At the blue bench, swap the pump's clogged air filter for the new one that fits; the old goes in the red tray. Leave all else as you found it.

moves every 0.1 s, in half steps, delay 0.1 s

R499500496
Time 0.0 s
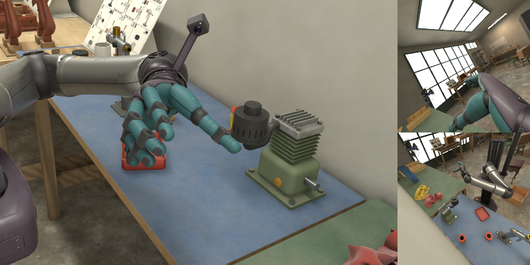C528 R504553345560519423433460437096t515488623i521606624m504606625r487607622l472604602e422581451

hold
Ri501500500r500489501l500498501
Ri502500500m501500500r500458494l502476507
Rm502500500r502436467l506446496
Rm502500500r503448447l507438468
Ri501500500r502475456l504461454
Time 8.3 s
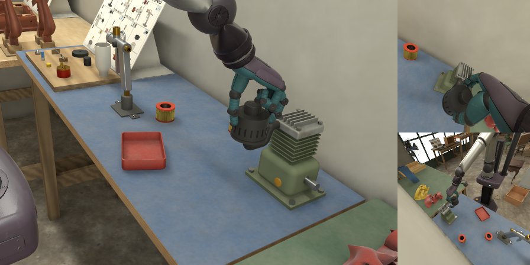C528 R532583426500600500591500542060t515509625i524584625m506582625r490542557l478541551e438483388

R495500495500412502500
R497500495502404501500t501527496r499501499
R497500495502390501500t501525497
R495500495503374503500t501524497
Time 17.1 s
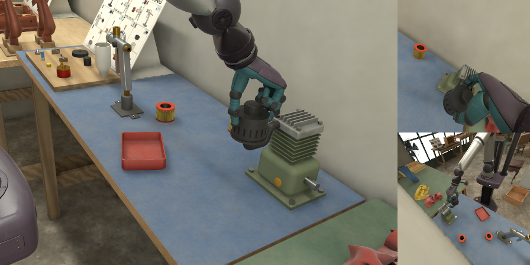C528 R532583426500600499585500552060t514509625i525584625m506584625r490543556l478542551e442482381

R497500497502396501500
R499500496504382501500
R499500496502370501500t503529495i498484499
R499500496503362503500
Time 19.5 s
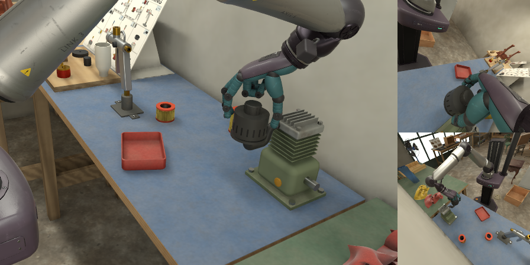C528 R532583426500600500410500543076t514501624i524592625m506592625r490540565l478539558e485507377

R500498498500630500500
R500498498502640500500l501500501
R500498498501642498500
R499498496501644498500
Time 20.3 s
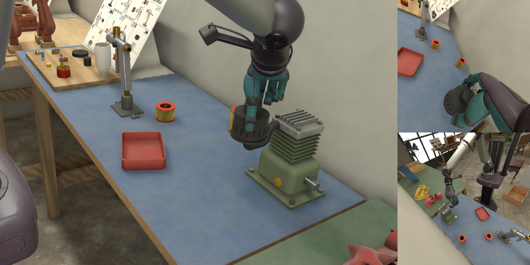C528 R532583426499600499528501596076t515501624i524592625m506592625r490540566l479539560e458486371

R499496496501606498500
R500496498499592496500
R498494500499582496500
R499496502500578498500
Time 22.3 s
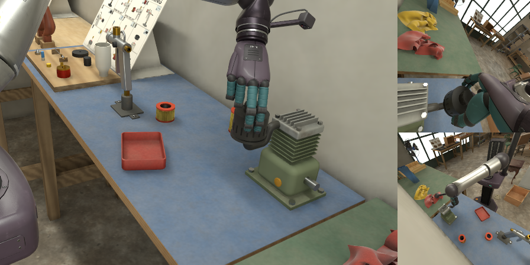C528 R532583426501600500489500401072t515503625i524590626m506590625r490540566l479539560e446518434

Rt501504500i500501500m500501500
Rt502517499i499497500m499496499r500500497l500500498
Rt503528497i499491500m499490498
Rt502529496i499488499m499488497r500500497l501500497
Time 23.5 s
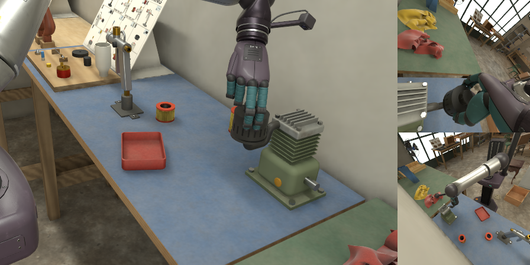C528 R532583426500600500499500400060t514509625i524583625m506583625r490540559l479540553e444516434

R499498496500360500500t502532494r500501498l500501498
R499498496500358498500
R499500496500358498500t502531495i498486499m500486497r500501499
R498500499500358498500
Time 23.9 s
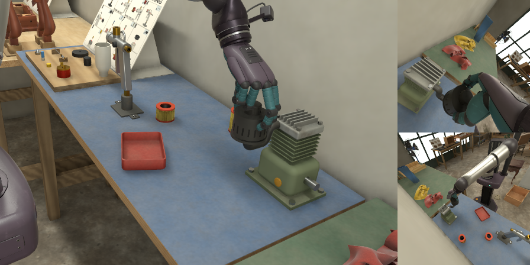C528 R532583426499600500566501425060t515508624i524583625m506583625r490542556l478541551e430502425

R498500499500366500500t501529496i498487499m500487498r499501500
R498500499502382500500t500528496m500488498
R498500499502396500500
R497500497501408498500t500527496e549462383
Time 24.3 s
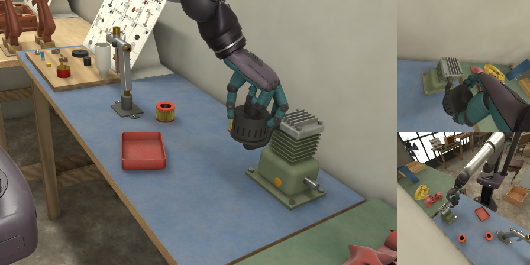C528 R532583426499600499599501489060t516509625i524584625m506583625r490542556l478542551e431487404

R497500497502416500500e547476400
R497500497502420500500e547486414
R497500497502422500500t500528496i499485499m500486498
R497500497502418500500t500529495m500485497
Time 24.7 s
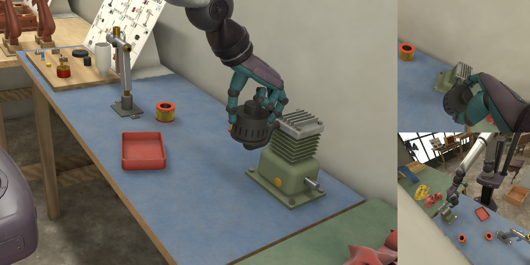C528 R532583426500600499593500536060t515509624i524584625m506584625r489543556l478542551e439482387

R497500497502410501500
R497500497502402501500e569512444
R497500497502390501500
R498500499502376501500
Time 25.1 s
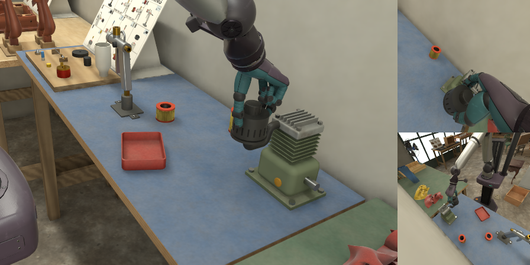C528 R532583426501600499567501574060t514510624i524585626m506584625r489543556l478542551e448483376

R498500499502366501500
R498500499503360503500
R497500497501358504500
R497500497501356504500
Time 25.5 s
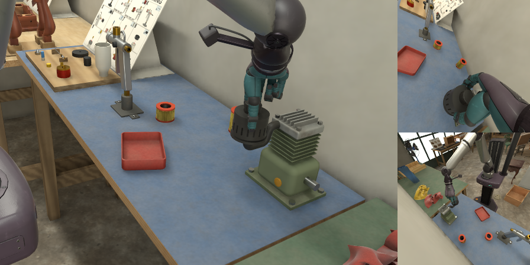C528 R532583426502600499504501600060t513509624i524584626m506584625r489543556l478542551e462488371

R497500497500356502500
R497500497499358502500t503528496m501485497
R497498497499378502500
R499498496499404502500t503526497i498487499m500487498
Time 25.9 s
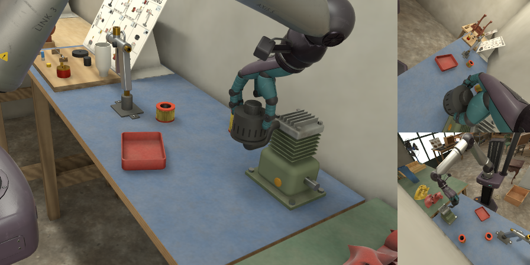C528 R532583426501600501433500574060t513509624i524584626m506584625r489543556l478542551e478499373

R499498494499436502500t501512500i499494500m500494500
R499498494499460502500t499500500i500501500m499500500
Rt500498500i500503500m500503500
R499500496498490500500t500496500i500505500m500505500
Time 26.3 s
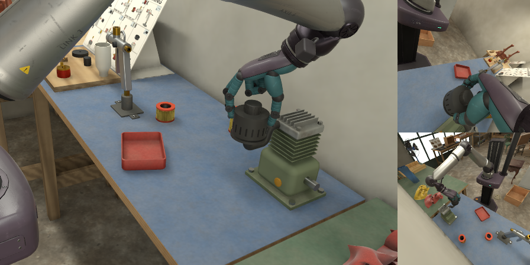C528 R532583426500600501408500538062t512507624i524584626m506584626r489543556l478542551e485507378

Rt502492500i500509500m501508500r500498502l500499501
Rt502494500i500505500m501507500r500499504l501498506
Rt502497500m500503500l500499504
Rt501501500r500499506l500499503
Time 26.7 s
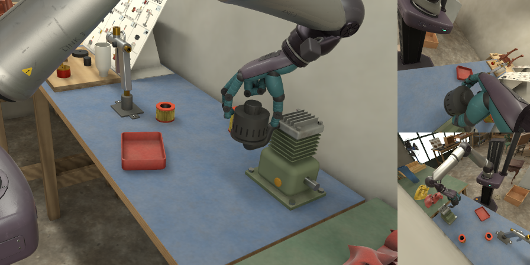C528 R532583426500600500406500534077t514501624i524592626m506592625r490541558l478540552e486508378

R498498499m500499500l501498503
R498498499500512500500r500499505l501499503
R498498499500528500500r500500502l501499503
R498498499500562500500r500500502
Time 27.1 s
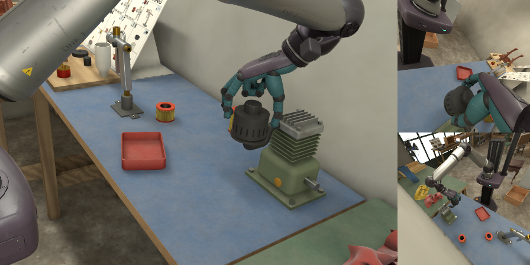C528 R532583426500600500406500535076t514501624i524592626m506592625r490540564l479538557e486508378

R498498499502594500500l500500501
R498498499502622500500l500501501
R498498499502636500500
R498498499500640500500
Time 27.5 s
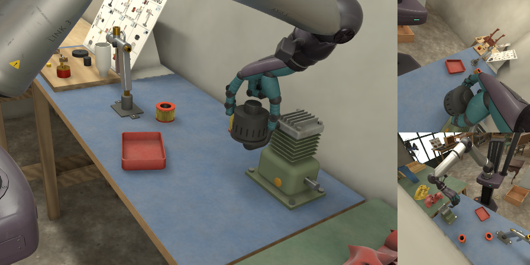C528 R532583426500600500429500570076t514501624i524592626m506592625r490540566l478538559e480501373

R500498498500642500500
R500498498500642500500
R499498496501644498500
R497498497501636498500
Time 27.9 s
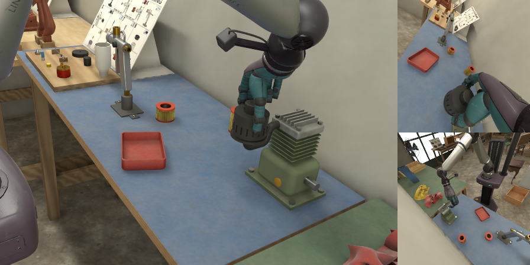C528 R532583426499600499497501600076t514501624i524592626m506592625r490540566l478539559e465489370

R497498497500626498500
R497498497500614498500
R500496498500600498500
R498496500501588496500
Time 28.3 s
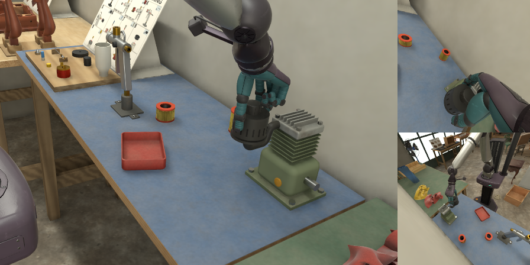C528 R532583426499600499563502578076t514501624i524592626m506592625r490540566l478539559e450483374

R498494500501580496500
R499496502501576498500e445504577
R500496502500578498500e448510583
R500496500500578498500
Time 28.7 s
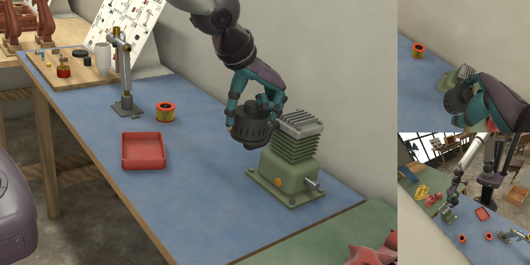C528 R531583426499600500591501541076t514501624i524592626m506592625r490540566l478539559e440482384

R500496500498582499500
R500494500498596499500
R500494500498614499500
R500494500497630497500
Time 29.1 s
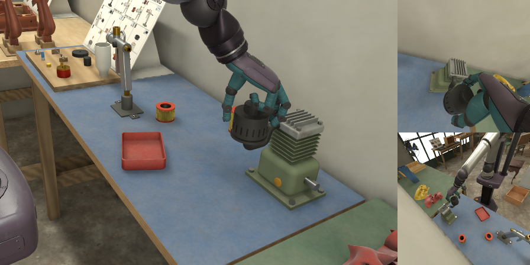C528 R531583426498600501600502497076t514501624i524592626m506592625r490540566l478539559e433485399

R500494500497638497500
R498494500495642497500
R498496500496642499500
R498498500498642500500
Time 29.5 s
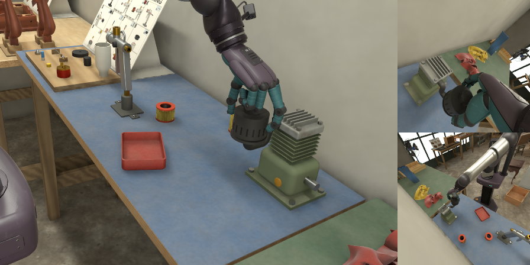C528 R532583426500600501573501432076t514501624i524592626m506592625r490540566l478539559e430499421

R498500500498640500500
R498502499499620502500
R498502499499594502500t501503500i500498500m500497500
R496500499499562502500t501512500i500489500m500488500
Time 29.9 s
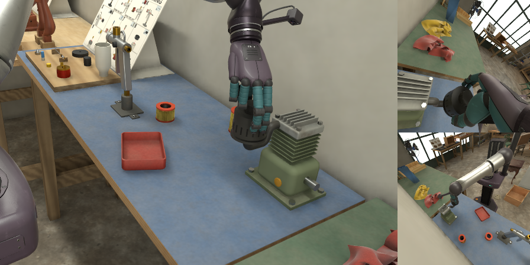C528 R532583426501600500507500400076t514501624i524592626m506592625r490540566l478539559e442514433

R496500499500538502500m500488500
Rt500502500i500501500m500498500
Rt500508500i500501500m500500499r500500499l501500499
Rt501521499i499495500m500494499r500500497l501500497
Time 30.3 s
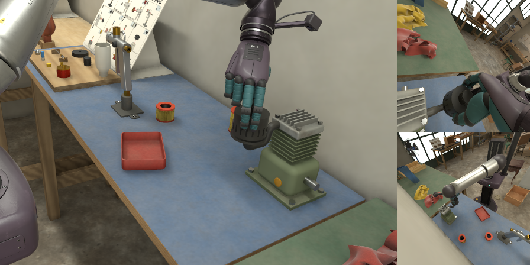C528 R532583426501600500479500402063t515506624i524585626m507584626r490540566l478539559e449519434

Rt502531496i499487499m499488497
Rr500500497
Rt502532494i499485498m499484497r500500497l501501498
Rl501501498
R499498494500488500500r500500497l501501498
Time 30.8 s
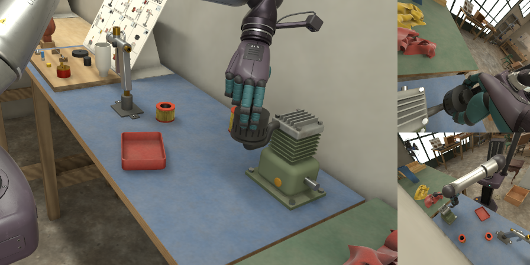C528 R532583426500600500478500402060t515509625i524584626m506584625r490540562l479539556e450519434

R499498494500470500500t501532494i499486499m500485497r500501497l500500498
R499498496500436500500
R499498496498402500500r500501497l500500498
R499498496498376500500
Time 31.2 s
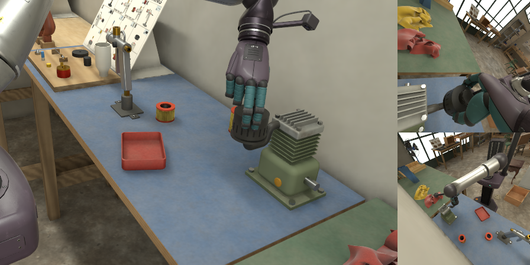C528 R532583426500600501491501400060t515509624i524584625m506584625r490541559l479540554e446517433

R499498496498362500500
R499498496500358500500t501531495i499487499m500486498r500501499l500501499
R499498496500356498500
R499498496500356498500
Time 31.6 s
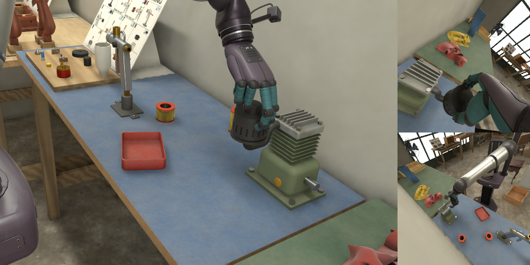C528 R532583426499600500556501417060t515509624i524584625m506584625r490541557l479540552e432504426

R499500496500358498500t501530495i499488499m500487497r500501499l500501499
R497500497500370498500t501529495
R497500497501386498500r499501499
R497500497501400498500t500529495m500487498e546456377
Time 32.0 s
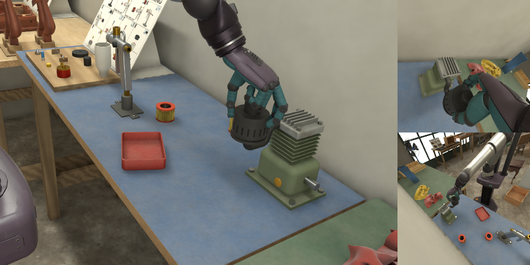C528 R532583426499600500598501479060t516509624i524584625m507584625r490542556l478542551e431488406

R497498497501410498500
R497498497501416498500e547482406
R497498497500420498500
R499500496500422500500e548496428
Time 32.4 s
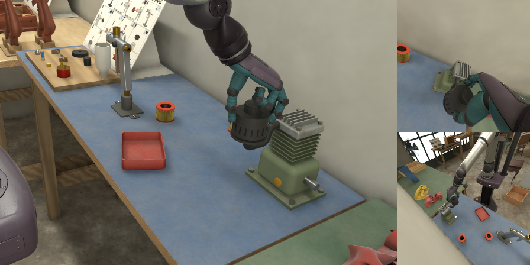C528 R532583426499600500595501530060t515510624i524585625m507585625r489543556l478542551e438482388

R499500496500416500500t500526496
R500498498502406500500
R498498499502396500500
R498498499504382501500
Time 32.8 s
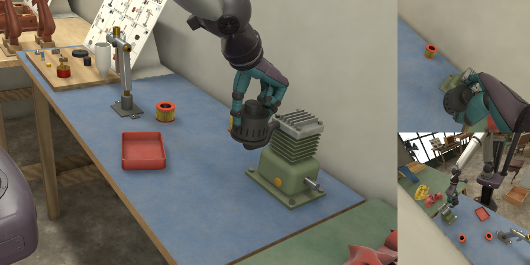C528 R532583426500600498573501568060t515510624i524585625m507585625r489543556l478542551e446482377

R498498499504370501500
R498498499502362501500
R498498499502358501500
R498498499502356501500
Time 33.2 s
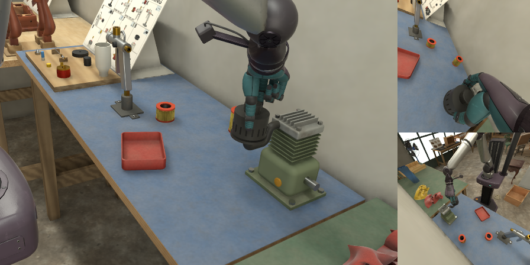C528 R532583426501600499516501599060t514510624i524585625m507585625r489543556l478542551e460487371

R497498497500358502500t503527496i498487499
R497498497500358502500
R497498497500364502500
R497498497500388502500t504528495m500485497
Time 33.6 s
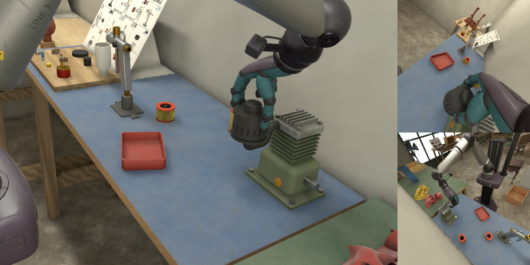C528 R532583426501600500441501581060t513509624i523585625m506585625r489543556l478542551e477498371

R497498497499418502500t503520498i499491500m500489499
R497498497498448500500t501506500i500497500m500497500
R497498497498470500500t500499500i500501500m500501500
Rt500497500i500504500m500504500
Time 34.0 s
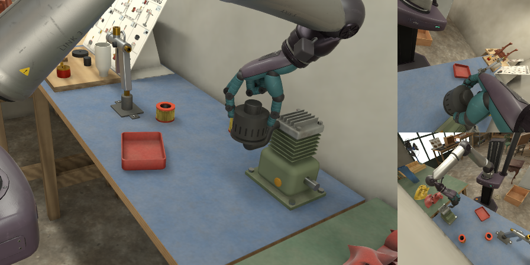C528 R532583426500600500408500540061t514509624i523585625m506585625r489543556l478542551e485507377

Rt500494500i500506500m500506500
R498498499500498500500t501492500i500508500m500509500r501497503l500499501
Rt501495500i500503500m500504500r500498506l501498505
Rr500499505l500498504
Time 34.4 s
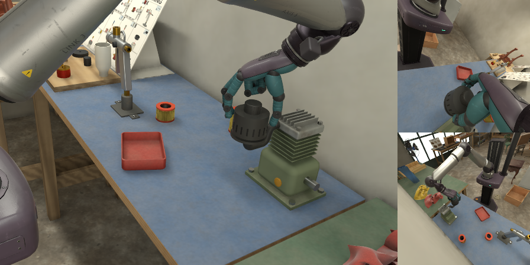C528 R532583426500600500406500534073t514503624i523591625m506591625r490542556l478542551e486508377

Rt501501500r500500503l501498506
R500500500500504500500m500499500r500500502
R500500500500518500500r500500502l501499504
R500500498500540500500r500500502
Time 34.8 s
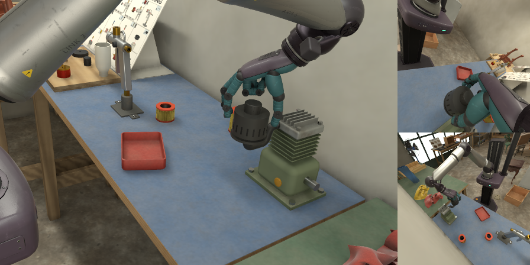C528 R532583426500600500406500534076t515501624i523592625m506593625r490540562l478539557e486508377

R498498499500576500500r500500502
R498498499500606500500r500500502e443438463
R497498497500628500500r500500502
R498498499502638500500
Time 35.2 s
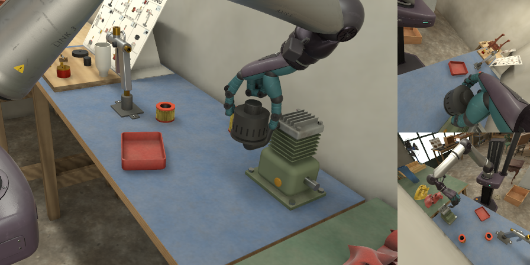C528 R532583426500600500422500562076t515501624i523592625m506592625r490540564l479539559e482503374

R500496498502642500500
R499498496502644500500
R499498496500644498500
R497498497500640498500
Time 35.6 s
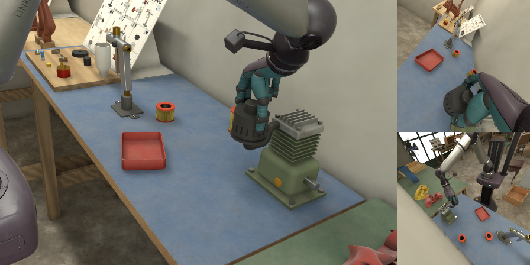C528 R532583426499600500486500599076t515501624i523592625m506592625r490540566l479539559e467491370

R497498497500632498500
R497498497501622498500
R499498496501610498500
R500496498501596498500
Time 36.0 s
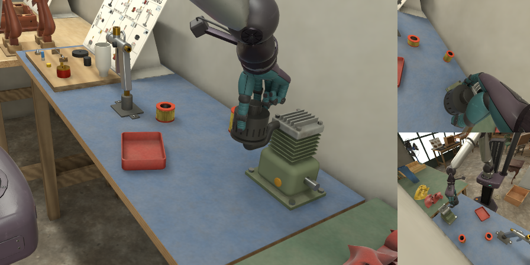C528 R532583426499600499556501583076t515501624i523592625m506592625r490540566l479539559e451483373

R498494500501584498500
R499496502500578498500
R498496500500576498500e445506579
R500496500499578496500
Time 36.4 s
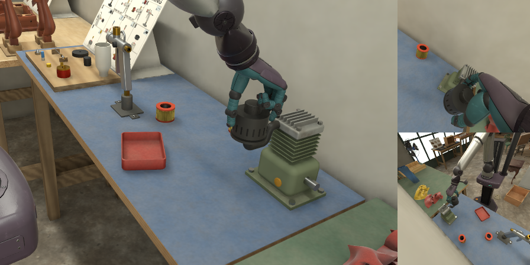C528 R531583426498600500589501546076t515501624i523592625m506592625r490540566l479539559e441482382

R500496500499580496500e449522593
R500496500497586497500
R502494500498604499500
R501494498498620499500
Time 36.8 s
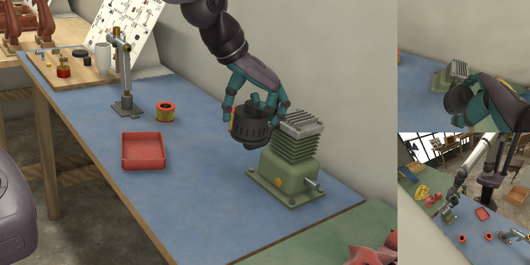C528 R531583426499600501600501505076t515501624i523592625m506592625r490540566l479539559e434484396

R500492500498634499500
R498494500497640497500
R498496500498642499500
R498498500498642499500
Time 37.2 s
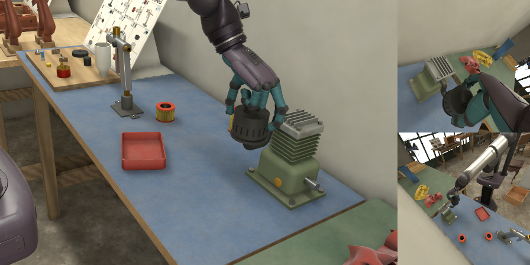C528 R532583426499600501581501441076t515501624i523592625m506592625r490540566l479539559e429496418

R498500500498642500500
R498500499499634502500
R496502499499610502500
R498502499499580504500t500508500i500492500m500492500
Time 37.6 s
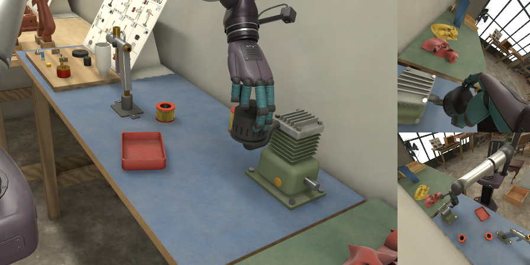C528 R532582426501600500517500401076t515501624i523592625m506592625r490540566l479539559e440512432

R497500497499550504500t500512500i500488500m500488500
R497500497500530502500t500512500m500489500
Rt501505500i501500500m500500499
Rt502517499i499496500m500496499r500500498l500501498
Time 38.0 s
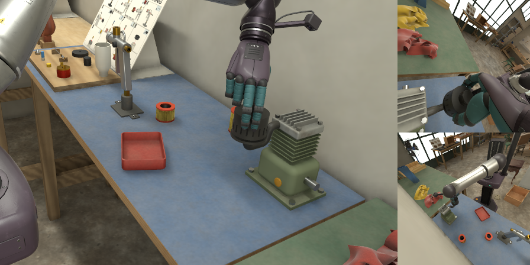C528 R532583426500600499481499402062t514507624i524584626m506584626r490540566l479539559e449518433

Rt502529497i499490500m500491498r500500497l501500497
Rt502531496i498487499m500488498
Rt502532494i499484498m500485497r500500497l501501497
Rt502532494r500500497l501501497
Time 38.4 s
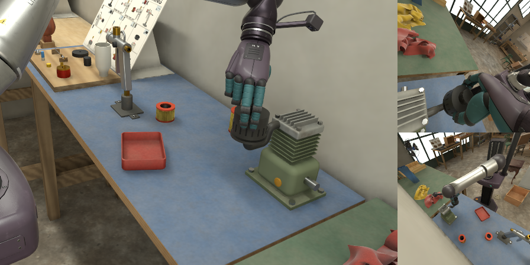C528 R532583426500600500478500402060t515509625i524584626m506584625r490540563l479539557e450519433

R499498496500496502500
R499498496500482502500r500500497l500500498
R499498496500458500500l500500498
R499498496500422500500
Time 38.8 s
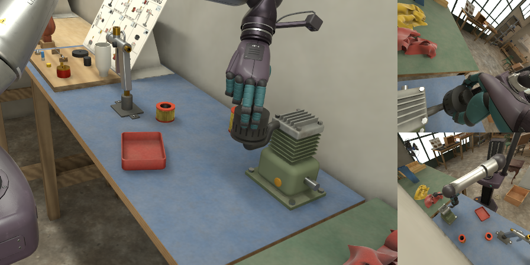C528 R532583426500600500482500402060t515509624i524584625m506584625r490540559l479540554e449518433

R499498496500390500500t502531495m500487498r500501498l500501498
R499498496500370500500
R499498496500360498500t501530495i498486499
R499498496500358498500t501529496r500501499l500501499
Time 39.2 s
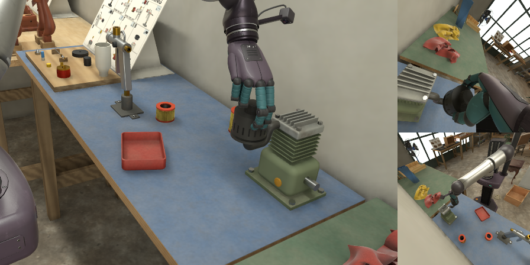C528 R532583426499600501538501407060t516509625i524584625m506584625r490541557l479541552e438509430

R499500496500356498500i498487499m500488498
R499500496500356498500r499501499
R497500497500362500500t501530495i499486499r499501499
R497500497500378498500t501532495m500487498
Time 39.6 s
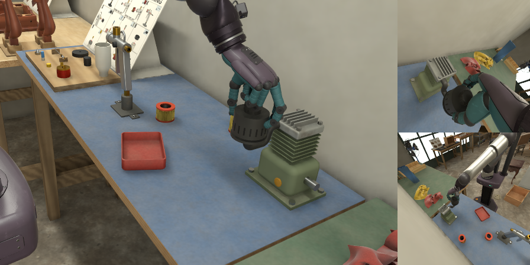C528 R532583426499600500592501461060t516508625i524584625m506583625r490542556l478542551e429494415

R497500497501394498500
R498500499501406498500t500532494i498484498m500486497r500501500e546462386
R497500497502414500500e547476400
R497500497500418500500e547484414
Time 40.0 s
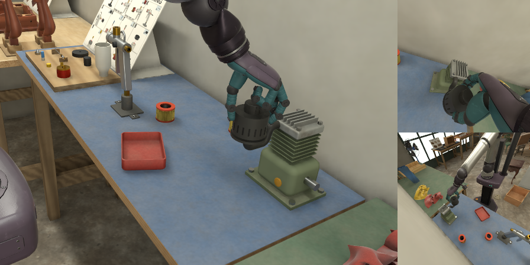C528 R532583426499600500598501518060t516509625i524584625m506584625r490543556l478542551e435484394

R497500497500422500500
R497500497502420500500t500529495e552498427
R499500496502412500500
R499500496502404500500t500527496i498484499
